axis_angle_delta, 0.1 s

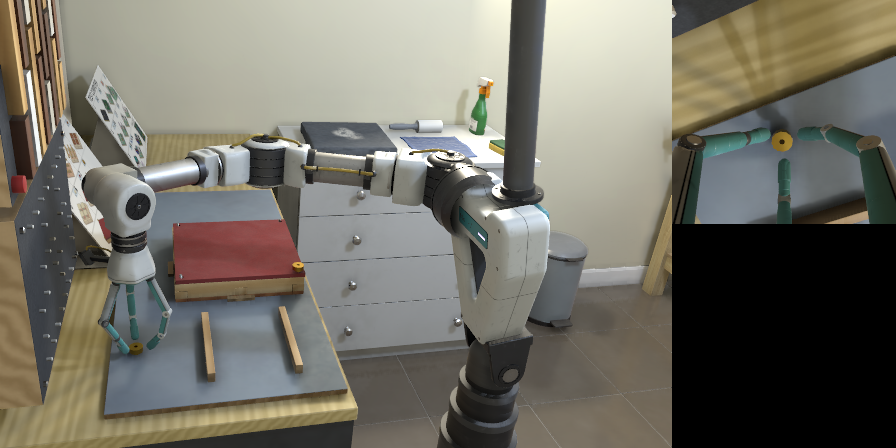R 694 -113 35, 0 0 -100, -78 -63 0, 37, tips 0 -25 200, 22 12 200, -21 13 199. Base. Camera 625 943 784, -25 -87 -43, -97 24 7

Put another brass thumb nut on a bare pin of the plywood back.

position: 0.2 0.2 -0.8; gripper: 3.8; thumb: 0.0 0.0 0.0; index: 0.0 0.0 0.0; middle: -0.1 0.0 0.0
base: 0.0 0.0 0.0
